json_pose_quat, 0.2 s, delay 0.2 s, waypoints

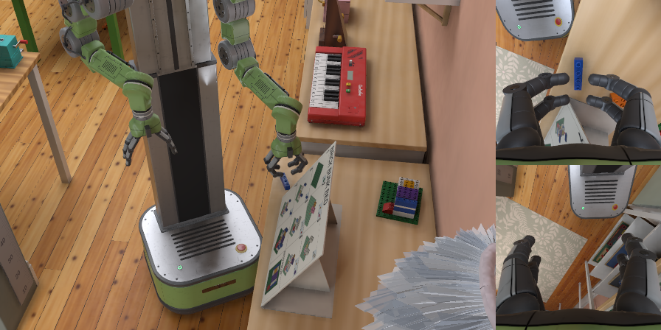R 159 -167 874, 1 0 -100, 0 100 0, 126, tips 18 -74 147, 18 74 147, -18 74 147, -18 -74 147. L 303 234 774, 0 0 -100, 12 99 0, 25, tips 18 20 131, 18 -20 131, -18 -20 130, -18 20 130. Base. Camera 1577 -359 2109, -69 25 -68, 36 93 -2
{"right": {"position": [0.159, -0.167, 0.874], "rotation": [0.003, 0.001, 1.000, 0.000], "gripper": 0.126, "thumb": [0.018, -0.074, 0.147], "index": [0.018, 0.074, 0.147], "middle": [-0.018, 0.074, 0.147], "ring": [-0.018, -0.074, 0.147]}, "left": {"position": [0.303, 0.234, 0.774], "rotation": [0.002, -0.062, -0.998, -0.002], "gripper": 0.025, "thumb": [0.018, 0.020, 0.131], "index": [0.018, -0.020, 0.131], "middle": [-0.018, -0.020, 0.130], "ring": [-0.018, 0.020, 0.130]}, "base": [0.000, 0.000, 0.000]}

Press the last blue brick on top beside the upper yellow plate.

{"right": {"rotation": [0.008, 0.002, 1.000, -0.004]}, "left": {"position": [0.301, 0.235, 0.740], "thumb": [0.018, 0.021, 0.131], "ring": [-0.018, 0.020, 0.131]}}
